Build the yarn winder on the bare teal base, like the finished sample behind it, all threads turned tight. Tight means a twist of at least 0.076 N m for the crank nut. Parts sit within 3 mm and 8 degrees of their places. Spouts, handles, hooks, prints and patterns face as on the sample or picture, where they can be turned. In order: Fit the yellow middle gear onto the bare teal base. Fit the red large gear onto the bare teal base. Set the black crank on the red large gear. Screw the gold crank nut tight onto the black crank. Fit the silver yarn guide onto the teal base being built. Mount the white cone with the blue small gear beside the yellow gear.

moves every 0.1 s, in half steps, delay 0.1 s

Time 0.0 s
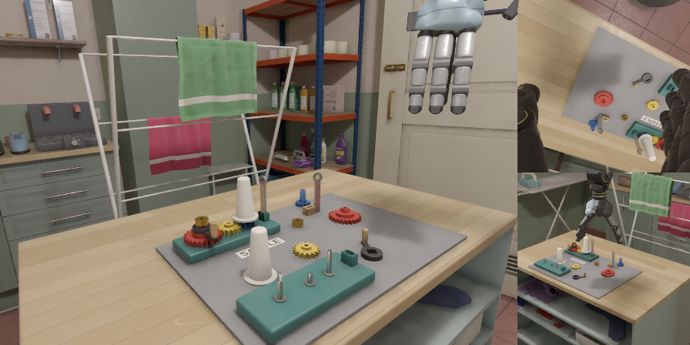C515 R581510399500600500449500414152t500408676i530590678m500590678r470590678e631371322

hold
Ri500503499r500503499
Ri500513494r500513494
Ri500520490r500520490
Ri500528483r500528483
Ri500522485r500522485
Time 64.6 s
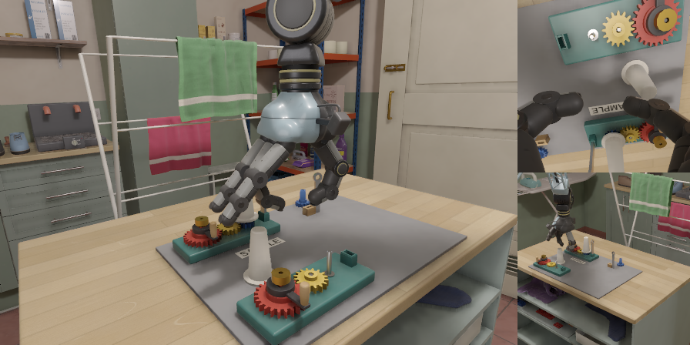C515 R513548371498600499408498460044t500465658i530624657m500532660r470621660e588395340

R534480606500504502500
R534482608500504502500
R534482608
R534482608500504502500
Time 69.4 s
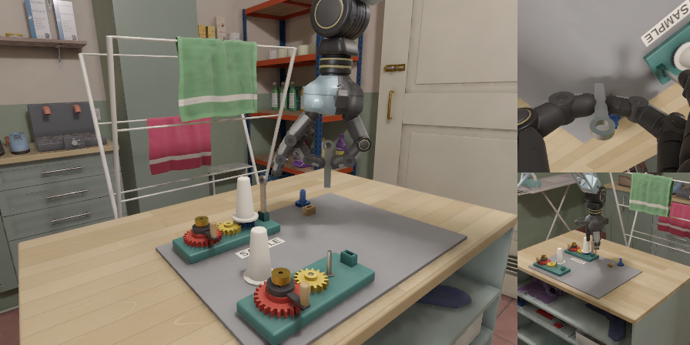C515 R531542402494600501401493516007t500480658i530596676m500511660r470600675e600396346

R501512382498562500500e459456426
R500516384498562500500e457464425
R502518389498560500500e454470429
R501522394498558500500e453478435
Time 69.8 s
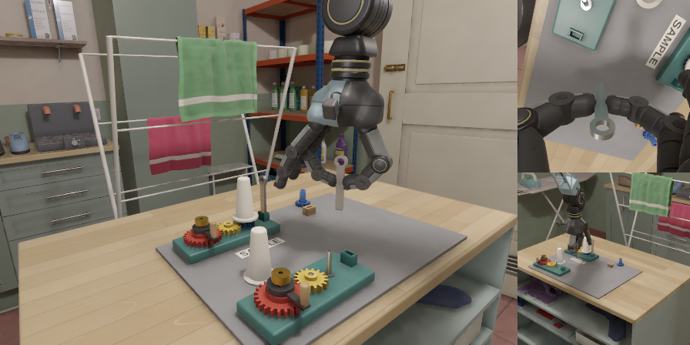C515 R532545379494600503418493556007t500480658i530596676m500511660r470600675e592387331

R501532415498546498500e456492453
R500542443498530498500
R501538472500516500500
R500520490500506500500
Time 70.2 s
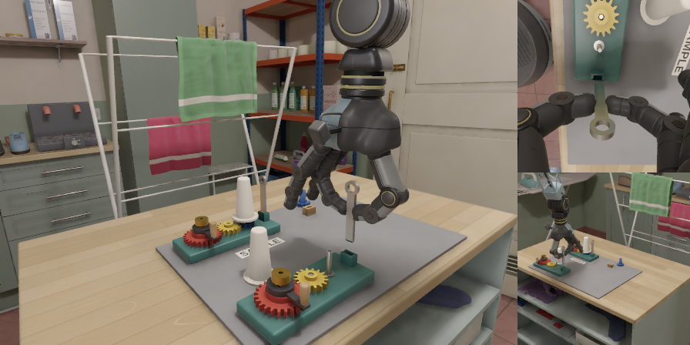C515 R532552363496600504437494578007t500480658i530596676m500511660r470600675e583384321

R501504496
hold
hold
Rt500509496m500486492
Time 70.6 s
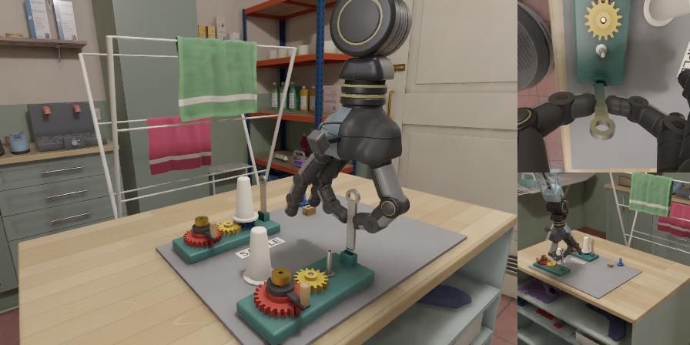C515 R532554362496600504438494578007t500480658i530596676m500511660r470600675e581385321

R500502502t500514492i500502499m500478485r500501499
R498506502t500517490i500501500m500474481r500500499
R498508502502502502500t500518490i500500501m500473481r500499500
R500508500r500497501
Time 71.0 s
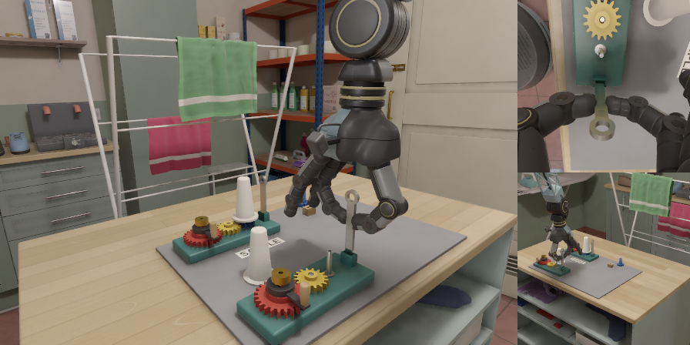C515 R532554363496600504438494578006t500481657i530597675m500510659r470599674e581386322

R502508500500500500500i500498501r500496502
R500510500i500500499
R500510500
R500510498i500499500
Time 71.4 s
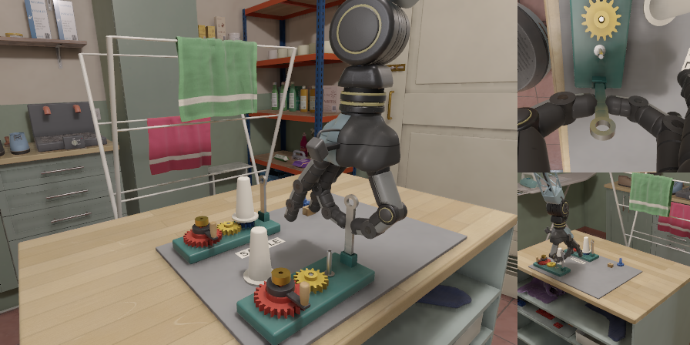C515 R532556363496600505439494579006t500481657i530596676m500511659r470596676e580387322

R500510500
R500514500
R500514500
R500514498
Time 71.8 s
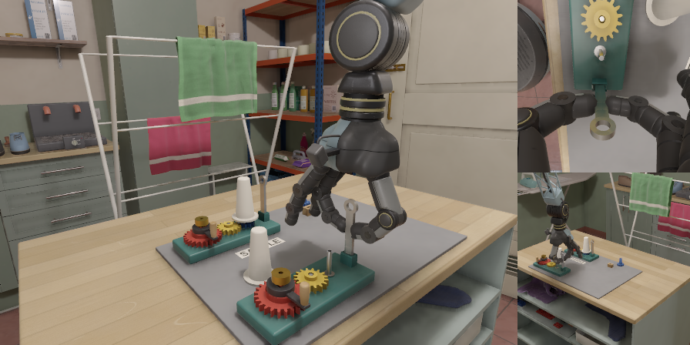C515 R532558363496600505439494579006t500481657i530595676m500511659r470595676e579388323

R500514498
R500514498
R500516500
R500516498
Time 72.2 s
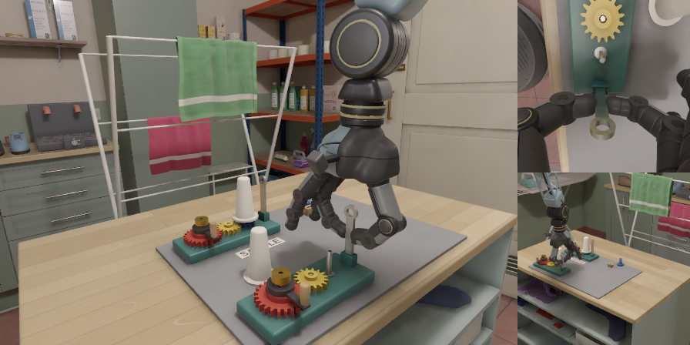C515 R532560363496600505439494579006t500481657i530595676m500511659r470595676e578389324

R500518498
R500522498
R500524498
R500524498
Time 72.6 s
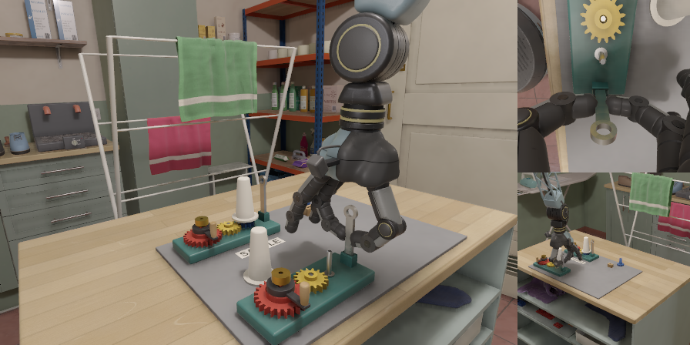C515 R532562363496600505439494579006t500481657i530595676m500511659r470595676e577390325

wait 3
R500508500t500509496m500485492
R500504500t500500499m500499500
R500502498t500499500
R502500498t500499500m500500501
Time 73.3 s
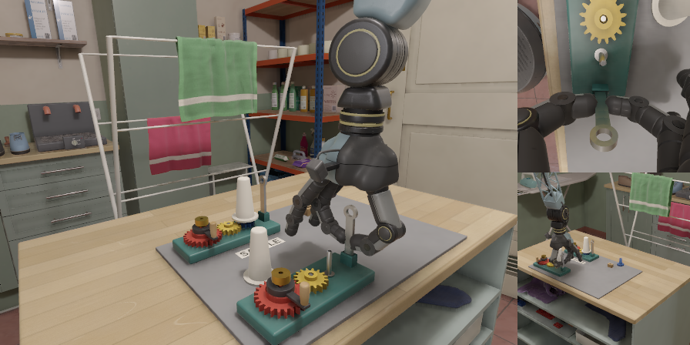C515 R532563363496600505439494579007t500481657i530595676m500511659r470595676e576391325

Rt500499500m500500499
R500498500t500499500m500500499
R500494500t500495500i500502499m500504499r500502499
R498486500500502500500t500490501i500515492m500512500r500515492
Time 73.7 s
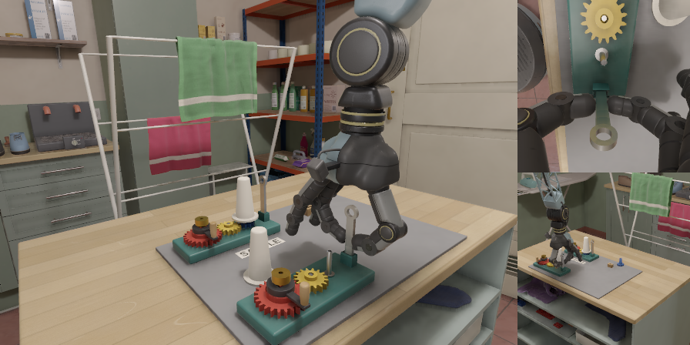C515 R532562363496600505439494579011t500479657i530595676m500513660r470595676e577391325

R494470499500508500500t500487502i500517491m500516500r500519489
R484456499500518500500t500488501i500517490m500515501r500522486
R465454500500536500500t500489504i500515489m500512500r500515489
R451460499500552500500t500489509i500513490m500510505r500511492
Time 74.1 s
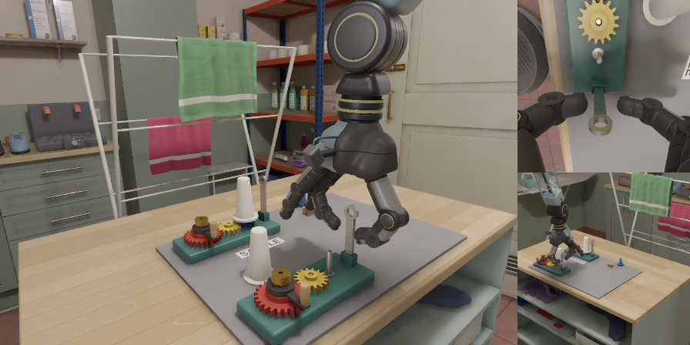C515 R531557363496600505443494582036t500468658i530610668m500527660r470613666e578388322

R439468499498564500500t500489513i500510492m500511510r500506495
R437472499498568498500t500493510m500508510
R437476501498568498500t500498505r500501499
R435478501498568500500t500497502
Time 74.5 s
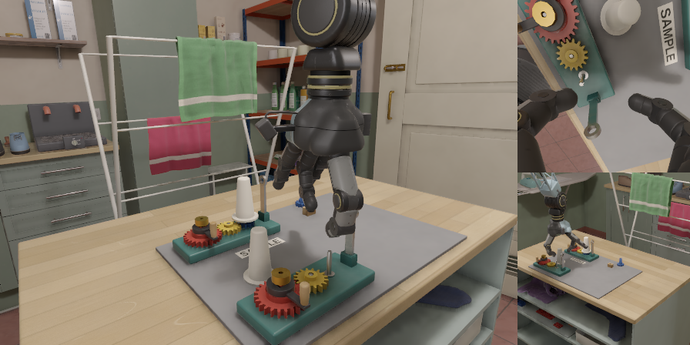C515 R520550363499600505482495598062t500456669i530623658m500541669r470624658e570387312

R437480501500568500500t500501498i500501499
R439482501500568500500t500502497
R439488499500566500500t500504496r500502498
R443494500498560502500t500502498
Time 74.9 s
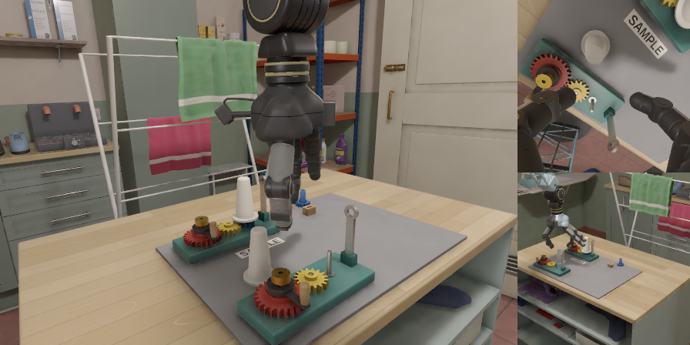C515 R507546363502600504530496595064t500455670i530624657m500542671r470623659e560391304

R457514500498546502500
R473528501500530502500
R488528500502514500500r500503497
Rt500499500
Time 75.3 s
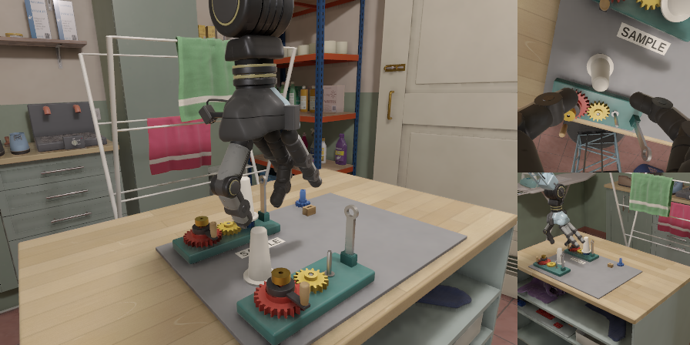C515 R498548362502600502560497580061t500457668i530625657m500542671r470623659e552396301

R500500500500500500500
hold
hold
R502524500t500503495m500496495r500502498e496510513
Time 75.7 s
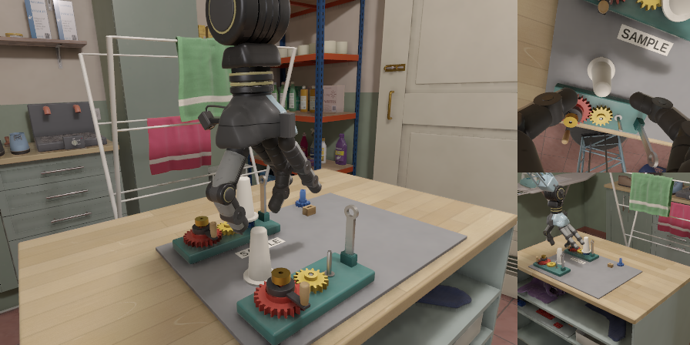C515 R497549363502600503562497579062t500457668i530625657m500542671r470622659e551397301

R502548500t500505492m500495492
R502572502m500495493
R500580502m500496494
R500580500m500496496
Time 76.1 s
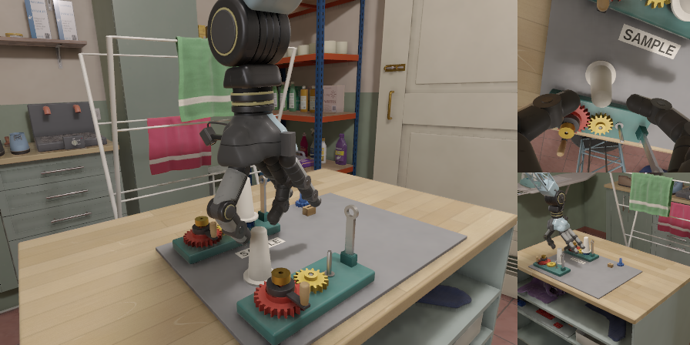C515 R497557363503600502562497579052t500461662i530625657m500536664r470621660e548402304

R500574500t500501499m500496498
R500556500t500501498m500496499
R502538498t500503499m500495500
R500516500t500503500m500495500
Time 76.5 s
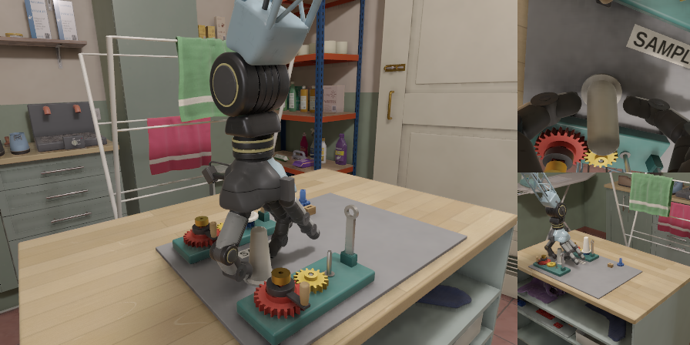C515 R497572363503600502561496579045t500463658i530625657m500532660r470621660e543411308

R502506500t500504500m500495500
R500500500m500495500
Rt500503500m500495500
Rt500506500m500495500
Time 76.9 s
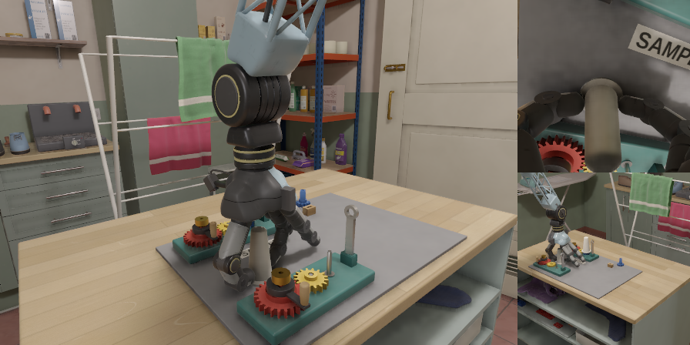C515 R498574363502600503562497579036t500466658i530625657m500526660r470621660e542412309

Rt500501500m500499500
Rt500503499i500498502m500496498r500502498
Rt500505497i500494505m500491495r500498501
Rt500507497i500493506m500488494r500494505
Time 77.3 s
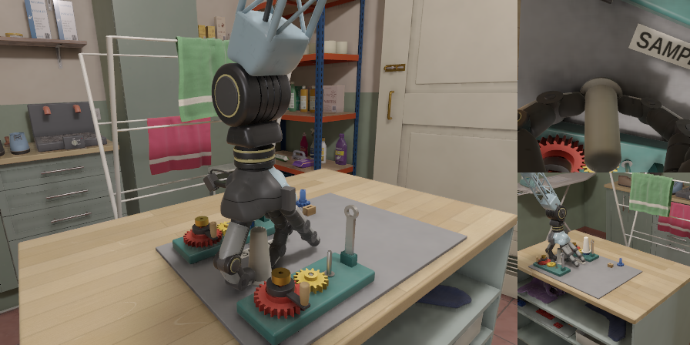C515 R497574363502600503561497579032t500468658i530624658m500524660r470621661e542412309

R500496500i500492506r500493506
R500490500t500508497i500492506m500488495r500494504
R503478505i500492506r500495504
R506464513i500492505r500495503
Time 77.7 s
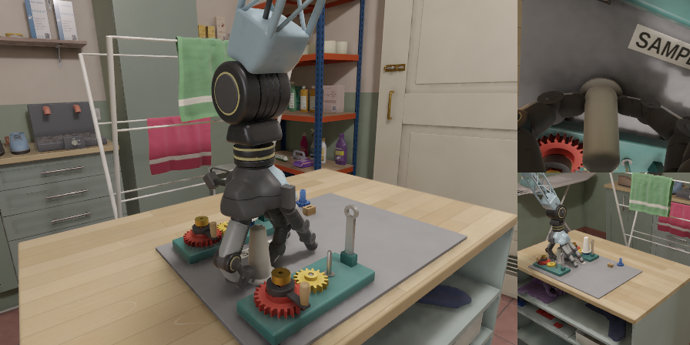C515 R497573363502600503561497579031t500469658i530614665m500523659r470611668e542412309

R514454533i500492505r500494504
R522452559i500492505
R532456581500498500500i500492505r500495503
R538460592i500492505r500498501
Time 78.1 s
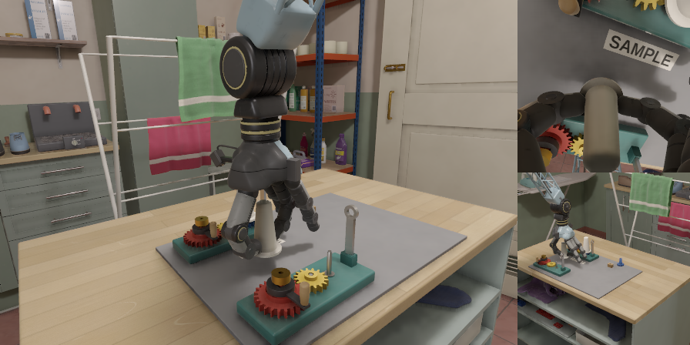C515 R501564371502600503561496579030t500469657i530605671m500523659r470605672e546407310

R540462597i500492504
R540466597r500498501
R539468598500498500500
R539470598
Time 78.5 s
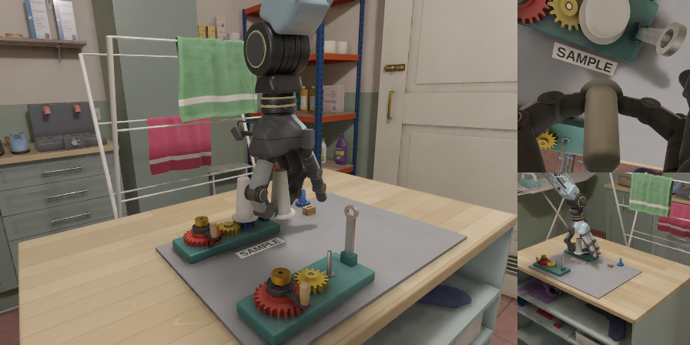C515 R508557390502600503560497580030t500469657i530596676m500523659r470603673e553406319

R539472598500498500500
R539474598i500499500r500498501
R541476601500498500500
R541478601
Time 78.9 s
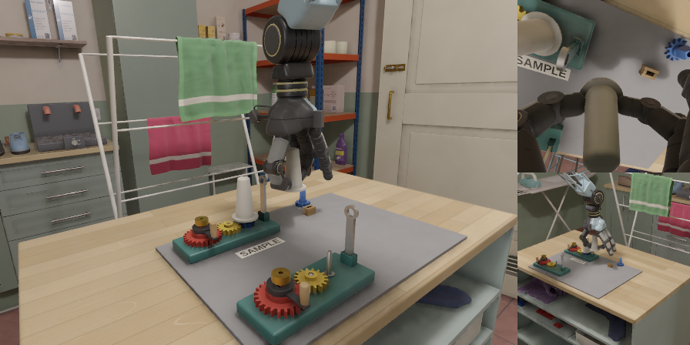C515 R516551411502600502559497580030t500469657i530595676m500523659r470601674e559409329

R541484601
R541494601502498500500e532534561
R537516590
R530546572
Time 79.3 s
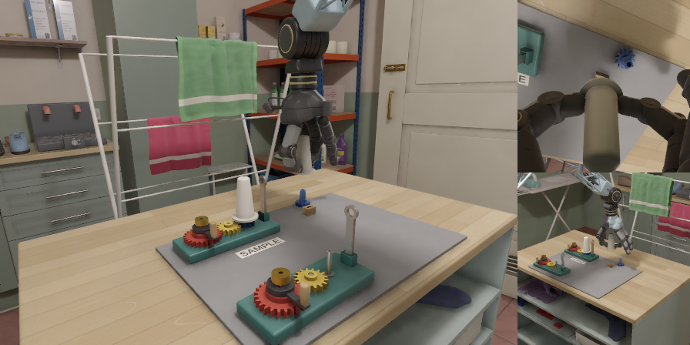C515 R524549431502600502558497581030t500469657i530595676m500523659r470601674e564415341

R517564544
R507568519
R501548504
R500524498
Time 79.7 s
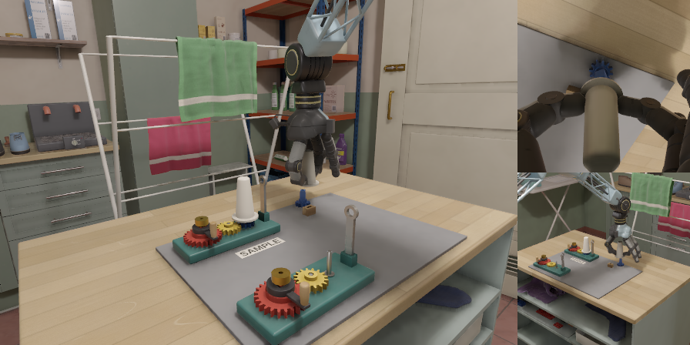C515 R528561439502600502558497581030t500469657i530595676m500523659r470600674e566425350

hold
hold
hold
hold
R491502506500500502500
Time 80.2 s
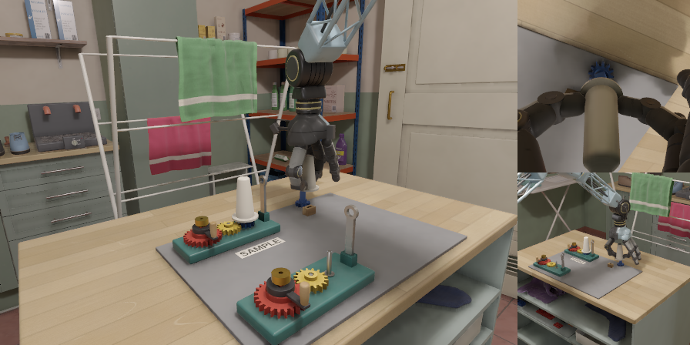C515 R528563439502600503558497581030t500469657i530595676m500523659r470600674e565427351

R484502511499500504500
R486506512
R490506508500498502500
R495510503500492502500
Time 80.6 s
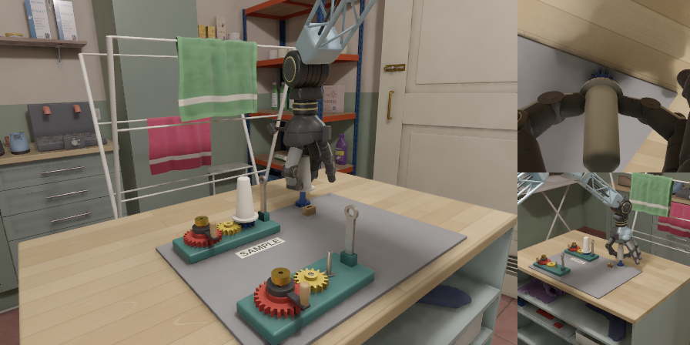C515 R525563441500600502558498581030t500469657i530595676m500523659r470600674e565429352

R498510502500484502500
R502508502500466500500
R500502500500452500500
R500502500500442500500
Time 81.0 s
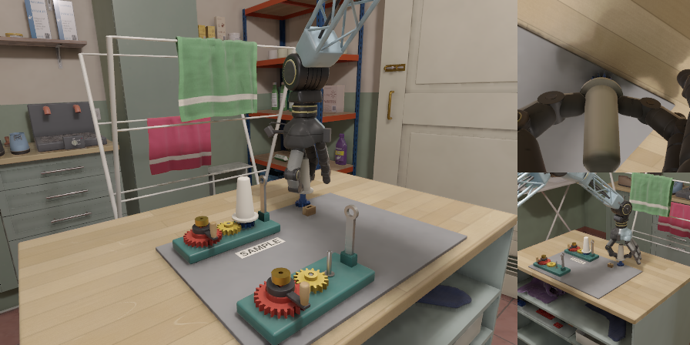C515 R524565441499600502543498590030t500469657i530595676m500523659r470600674e567430354

R498502500500442500500
R500502502500446500500
R498502502500454500500
R500500500500472500500
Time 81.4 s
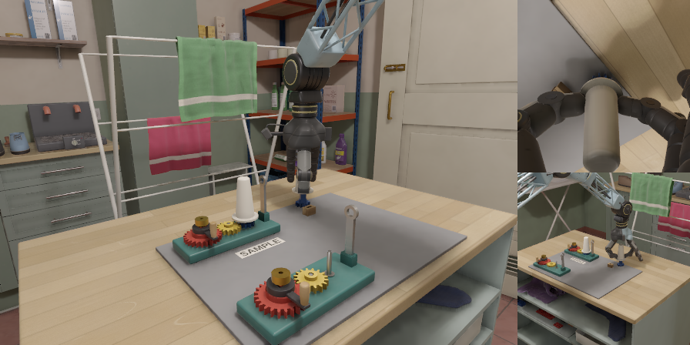C515 R524565442499600502506498600030t500469657i530595676m500523659r470600674e571430356

hold
hold
hold
R500500500500490500500
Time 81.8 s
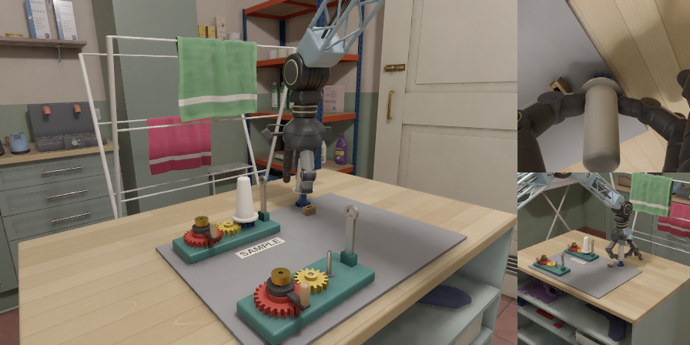C515 R524565442498600502497498600030t500469657i530595676m500523659r470600674e572430357

R500498500500480500500
R500498500500468500500
R500500500500462500500
R500504500498462500500
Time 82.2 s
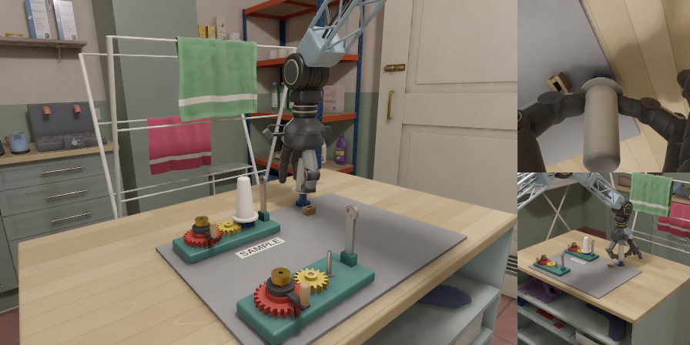C515 R524565441498600501481498598030t500469657i530595676m500523659r470600674e573430358

R500506500498466500500
R498506500500460500500
R498504500500450500500
R498504500500442500500
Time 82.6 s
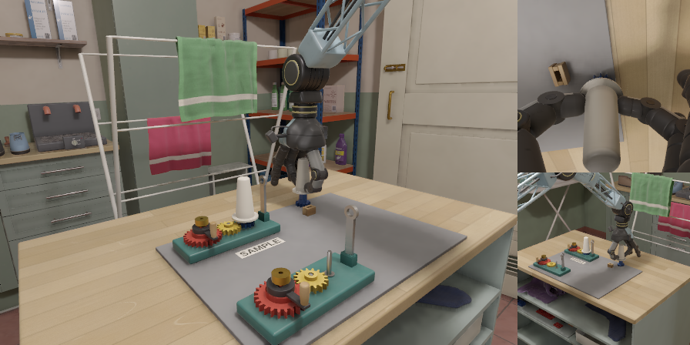C515 R524565442498600501455499589030t500469657i530595676m500523659r470600674e576430360

R500504500500440500500
R500504498500446500500
R500504498500454500500
R500504498500472500500
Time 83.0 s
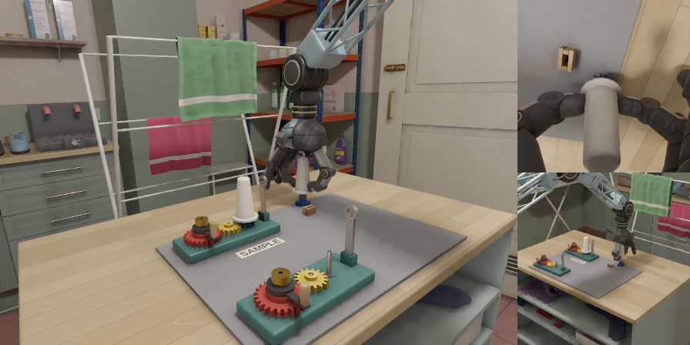C515 R524565441498600500424498565030t500469657i530595676m500523659r470600674e580431363

Rm500489496r500498500
hold
R500504498498500500500r500498501
Rr500496502
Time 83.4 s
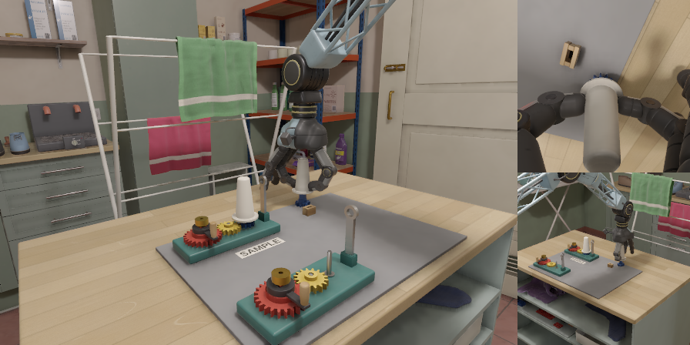C515 R524565441498600500419498558030t500469657i530595676m500523659r470598675e581431363

hold
hold
R500508500500502500500
R500512500500506500500
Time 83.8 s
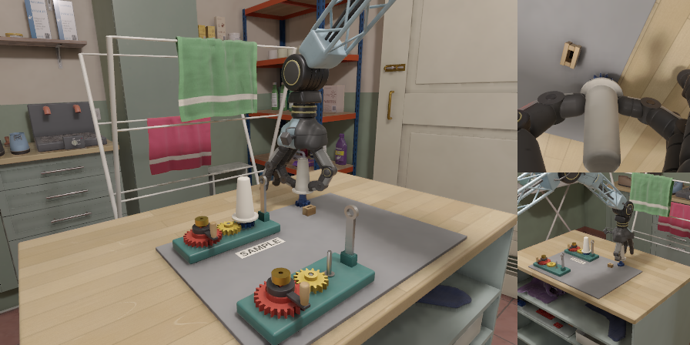C515 R524565441498600499418499558030t500469657i530595676m500523659r470595676e581431364

R500512498500518500500
R500512498500528500500
R500508498500532500500
R500508500500528500500
